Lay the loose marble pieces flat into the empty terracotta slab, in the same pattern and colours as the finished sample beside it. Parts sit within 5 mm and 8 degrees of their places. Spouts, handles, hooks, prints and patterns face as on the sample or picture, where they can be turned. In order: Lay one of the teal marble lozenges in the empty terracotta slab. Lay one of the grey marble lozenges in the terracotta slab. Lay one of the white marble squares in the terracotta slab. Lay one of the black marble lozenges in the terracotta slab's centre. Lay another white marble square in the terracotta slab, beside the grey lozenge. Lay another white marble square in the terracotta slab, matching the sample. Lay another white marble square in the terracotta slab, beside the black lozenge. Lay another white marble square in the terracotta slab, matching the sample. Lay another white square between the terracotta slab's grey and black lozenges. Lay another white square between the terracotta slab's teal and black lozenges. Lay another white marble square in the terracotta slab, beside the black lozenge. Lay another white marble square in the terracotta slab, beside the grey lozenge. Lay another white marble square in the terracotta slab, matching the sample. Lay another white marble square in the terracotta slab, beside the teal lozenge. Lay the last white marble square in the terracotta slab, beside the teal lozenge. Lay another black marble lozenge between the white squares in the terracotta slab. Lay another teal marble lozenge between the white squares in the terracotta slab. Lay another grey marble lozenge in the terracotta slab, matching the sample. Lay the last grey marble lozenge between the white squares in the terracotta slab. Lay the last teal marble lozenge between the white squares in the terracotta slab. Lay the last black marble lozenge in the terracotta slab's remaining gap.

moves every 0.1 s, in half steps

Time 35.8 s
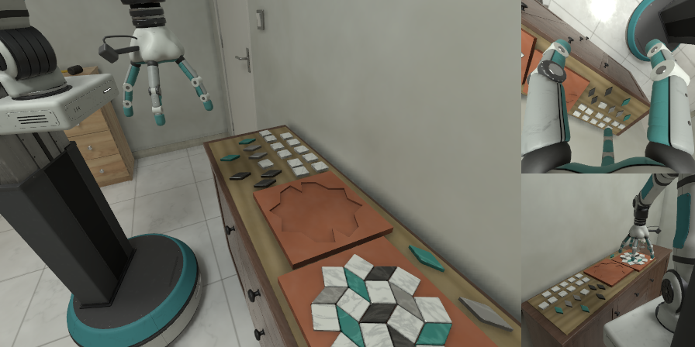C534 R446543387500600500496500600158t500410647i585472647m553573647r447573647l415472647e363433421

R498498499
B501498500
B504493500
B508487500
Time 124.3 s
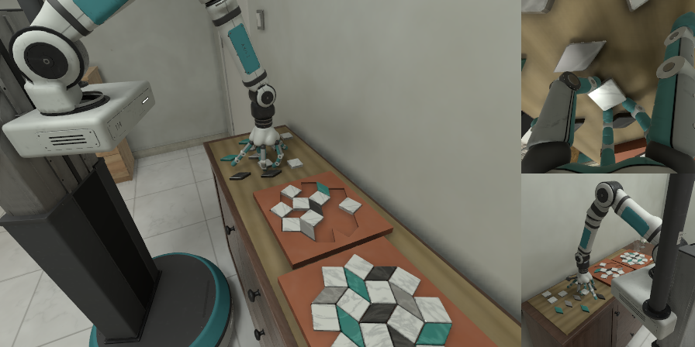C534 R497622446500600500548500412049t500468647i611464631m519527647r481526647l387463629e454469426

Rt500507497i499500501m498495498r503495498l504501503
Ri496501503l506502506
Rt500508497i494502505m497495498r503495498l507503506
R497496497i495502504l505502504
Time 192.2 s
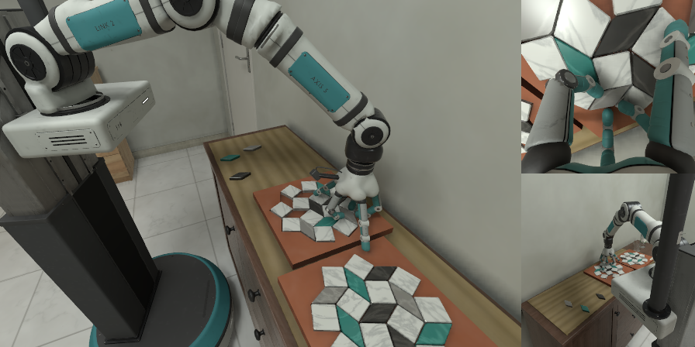C534 R550619370498600501593501536030t500476633i605466636m515518633r486518633l396466637e471495382

R497482501t500496500i502499498m502503500r498503500
R493478506500502500500t500496500i505498495m502504500r497505500l495498495
R488480515500508500500i507498494l492497493
R477488532501518498500i507498494l491497493
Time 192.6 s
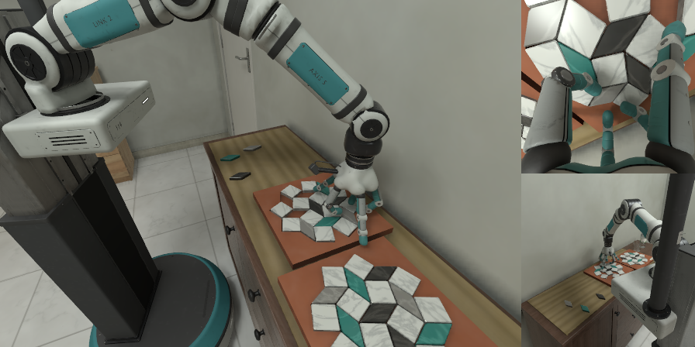C534 R549616372498600501594501533039t500472633i604466637m517522633r484522633l398467638e470491383

R466494551500526500500i505499496
R453496572500532500500
R444498586500538500500i504499497l496499497
R436498593500540500500t500501499i504499497l496499496
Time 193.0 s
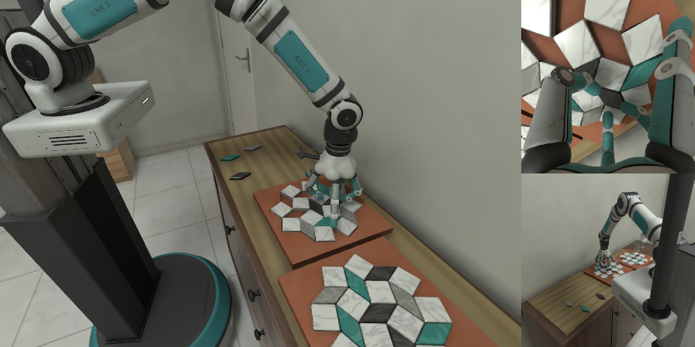C534 R540615387499600501600501509041t500471633i608465634m517522633r483523633l391464633e467482391

R434498599500540500500i504498496l496499496
R434498601500542500500i503499497l497499497
R434498601500542500500i503499497
R434498601500540500500i503499497
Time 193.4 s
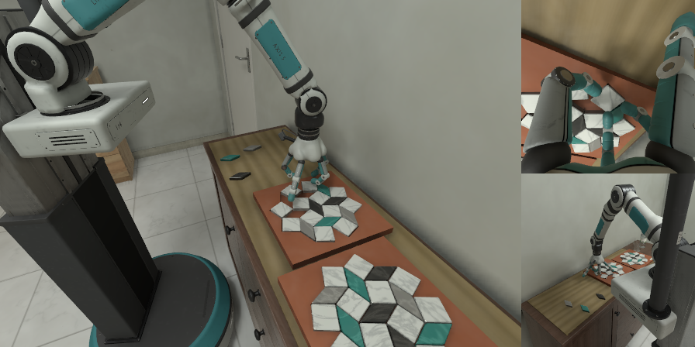C534 R527615407500600501598500481040t500472632i610464632m517522633r483523633l388463629e462473403

R434498599500540500500
R432498598502540501500i503499497
R432498598502542501500
R434498599500542500500
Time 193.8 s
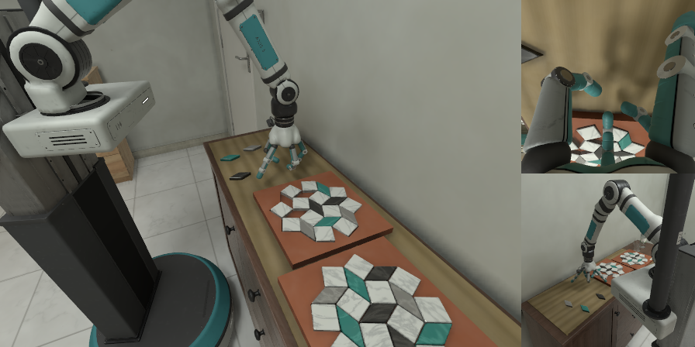C534 R511615433500600501586500448040t500472632i611464631m517522633r483523633l387463629e456468417

R434498599500540500500
R432498598501540503500
R434498599502542501500
R435502597500542500500
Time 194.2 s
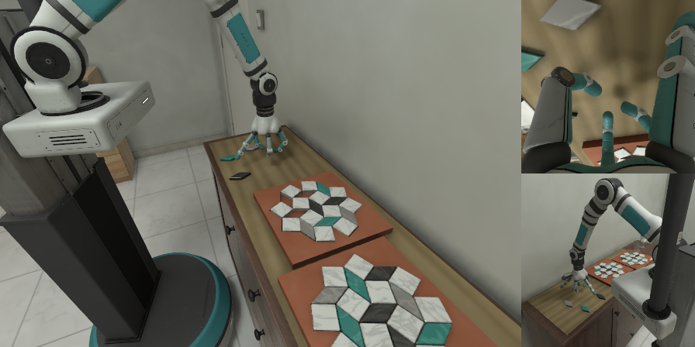C534 R497615456500600500565500424040t500472632i611464631m517522633r483523633l387463629e449466430

R437508592500540500500
R446512580502538501500
R455514566502536501500
R468518545502530501500
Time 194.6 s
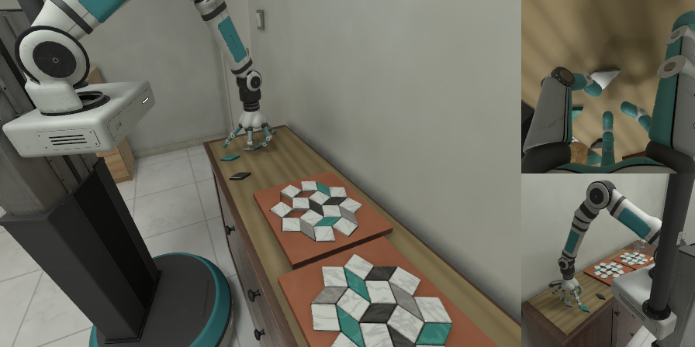C534 R486618473500600500543500410040t500472632i611464631m517522633r483523633l387463629e444468442

R479518528502520501500
R491510514502510501500
hold
R499498497500500500500
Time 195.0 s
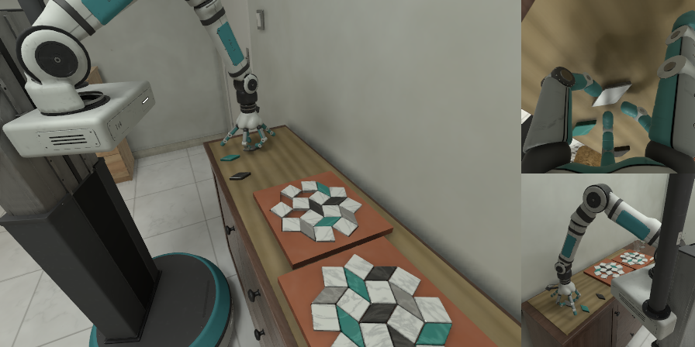C534 R482621479500600500531500405040t500472632i611464631m517522633r483523633l387463629e443471445

hold
hold
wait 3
R500498496
hold
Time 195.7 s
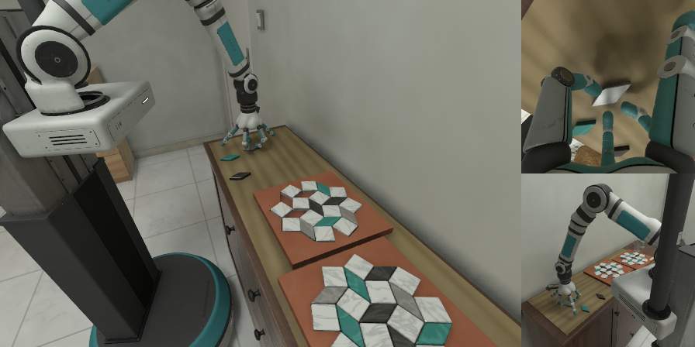C534 R482621478500600500531500405040t500472632i611464631m517522633r483523633l387463629e443471445

hold
hold
R499510502500502500500t500504500i502499498m497497500r503497499
R501522503500504500500t500505500m496496500r504495499
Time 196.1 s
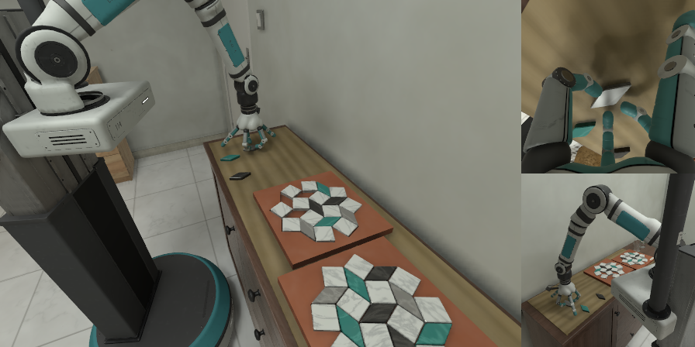C534 R483623479500600500530500405037t500474632i612464630m516521633r484522633l387463629e444472445

R500516500t500505500
R498504499501502498500t500504500m497496500r503496500
Rt500504500m500500499r503496500
Rt500500499m499498499r501499499
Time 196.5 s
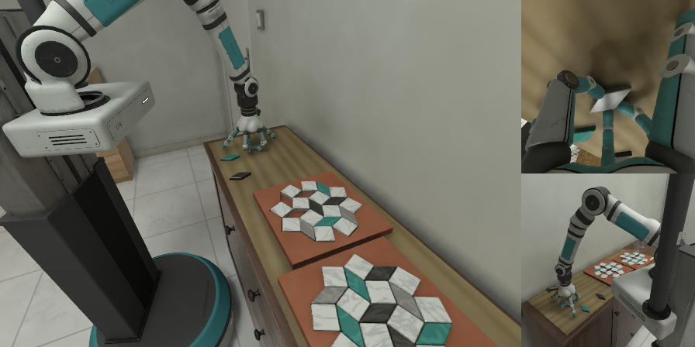C534 R483624479500600500529500404029t500478633i613463629m514519633r487519633l387463629e444473446

Rt500501498i497501502m498497498r501498498l505502504
R501500498i495502505l506502505
Rt500503499i495502505r502497499l506502505
R499496497i497501503r502498499l505502504
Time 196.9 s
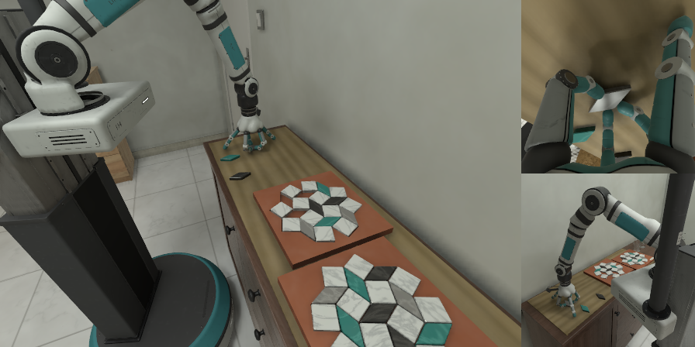C534 R483625479500600500529500404029t500477632i608465634m513518633r487518632l393465633e444473446

R498490499i497501502l506502504
R499482497l506502504
R501472492i498500501
R505466482i496501503l503501502
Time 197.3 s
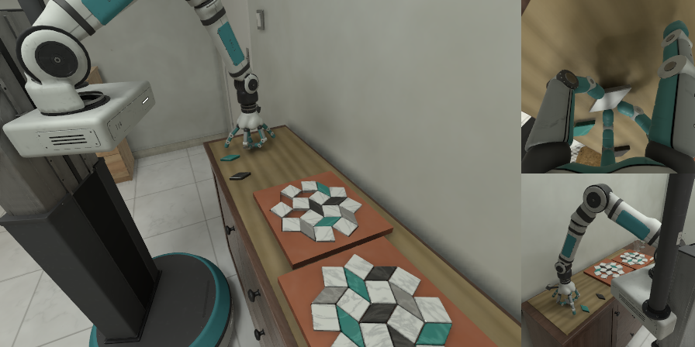C534 R483621478500600500529500404029t500478633i604466637m513518633r487518633l399467638e443471445

R515464465i495502503l503501502
R524466447
R534472427500498500500
R542476413i498500501r502497498l501500501
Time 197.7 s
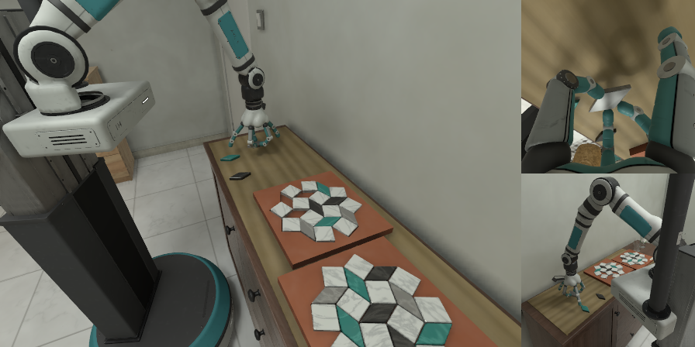C534 R489614468500600500530500405029t500478633i599468640m513518633r487518633l401468640e444465437

R546482402499498502500
R549486399
R549494399498498499500
R549496399
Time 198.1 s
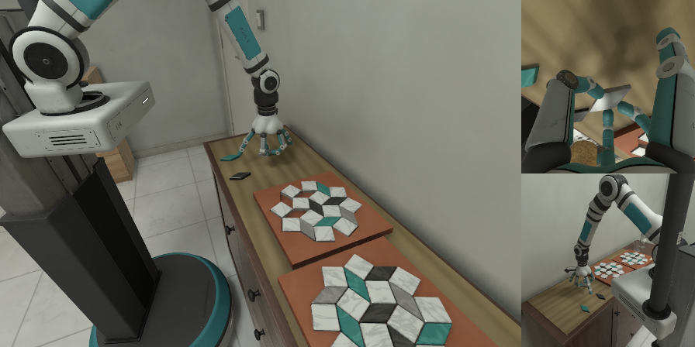C534 R501612443500600500531500405029t500477633i598468640m513518633r487518633l402468640e450463424

R547496398
R548498396500498500500
R550500397
R549500399498498499500
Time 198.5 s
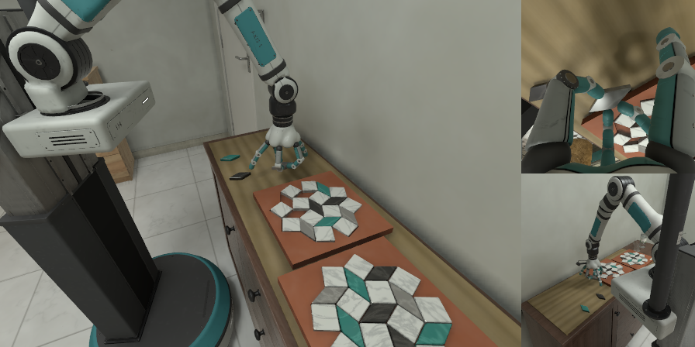C534 R512612420500600500532500405029t500477633i598468640m513518633r487518633l402468640e455464411

R549502401
R546504406
R540506417499498497500
R533508431
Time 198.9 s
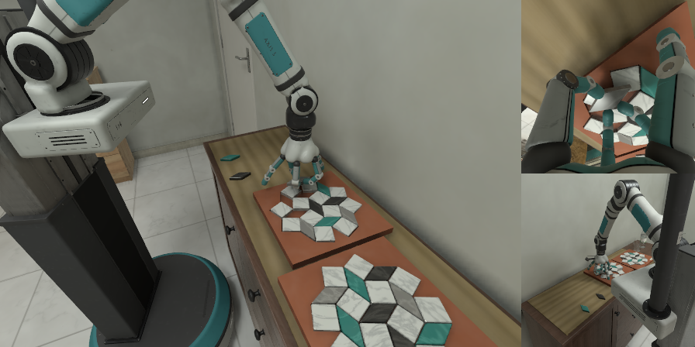C534 R522613400500600500534500406029t500477633i598468640m513518633r487518633l402468640e460469399

R523512451
R512512468
R506506485
hold
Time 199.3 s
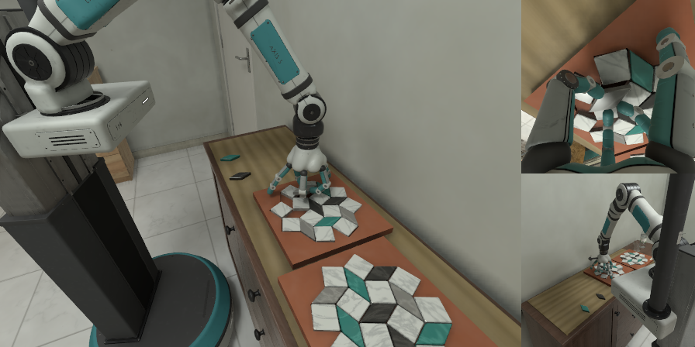C534 R525616394500600499534499406029t500477633i598468640m513518633r487518633l402468640e462472395

hold
hold
hold
R499502497500498500500m499498500r501497498
R500506496502498501500t500502498i501500499l499500499
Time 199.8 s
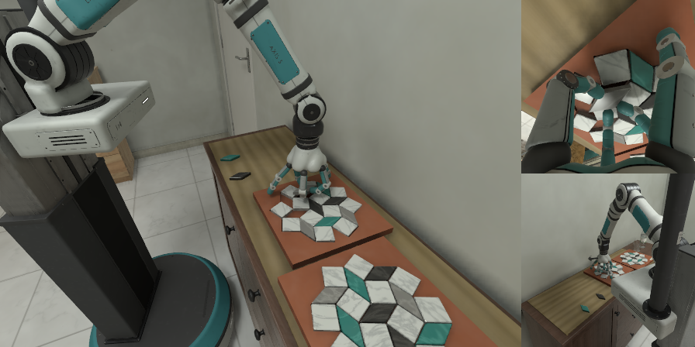C534 R525616394500600499534499406029t500477633i598468640m513518633r487518633l402468640e462473395

R500510496i503500499l498499499
R499512497i504499498r501498498l497499498
R498510499i503499498m500499499l497499498
R498506499t500502499i502499498l497499498
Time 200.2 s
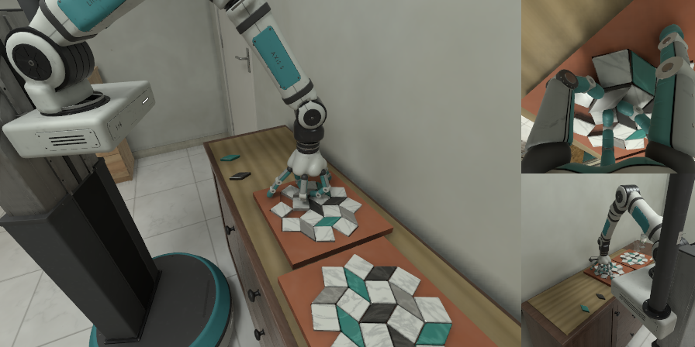C534 R525619394500600500535500406029t500477633i601467639m513518634r487518632l399467639e464475395

Ri502499498
Ri502499498r501498499l498499499
Rl498500499
Ri502500499l499500499
R498500499t500501499i501500500r500499499
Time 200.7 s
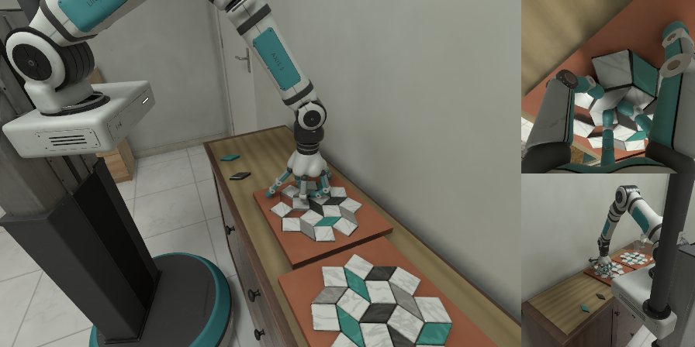C534 R525619394500600500535500406029t500477633i604466636m513518633r487518632l396466637e464475395

Rr500499500
R498500499t500499500i498500501m500501500r500501500l500499500
Rm501501500
R499496497t500498500i499500500m501502500r499501500
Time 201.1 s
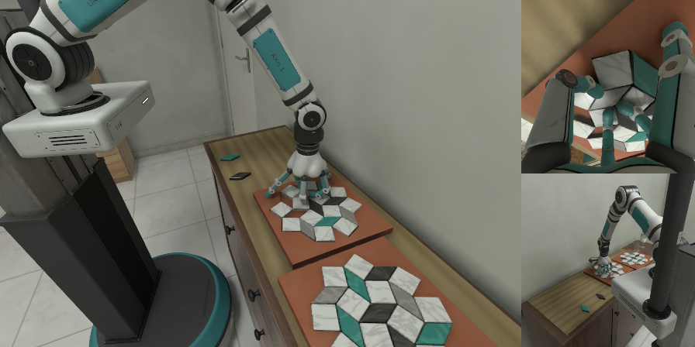C534 R525620394500600500535500406030t500476633i603466637m513518633r487518632l396466636e464475395

R499488497t500495500i505498496m503504500r497504500l496499497
R496482499i507498495m503504500r497504500l494499495
R492480503i507498495l493498494
R487482512i506499496
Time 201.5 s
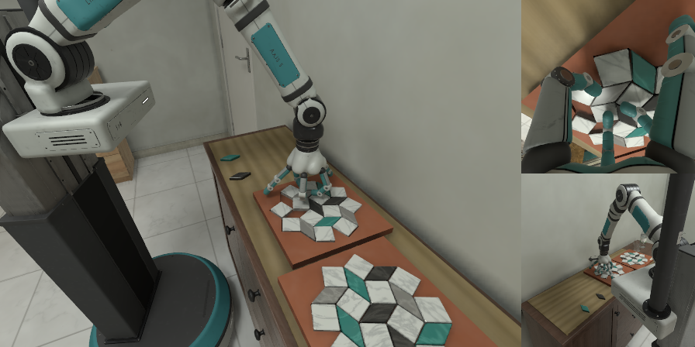C534 R525617394500600500535500406039t500472633i609464632m516522633r484522632l391464632e462473395

R474488524l497499497
R457494539i502500498l498500498
R444496556i501499499
R434498567
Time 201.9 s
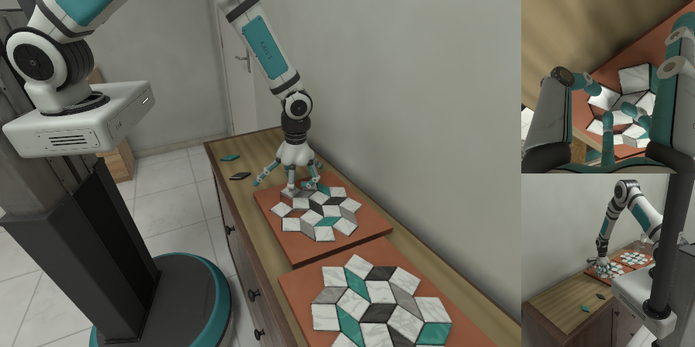C534 R516615403500600500535500406040t500471633i611464631m517523633r484522632l388464629e459468400

R425498572i503499497
R421498577500502500500i501500499
R421500577
R421498577i501499499
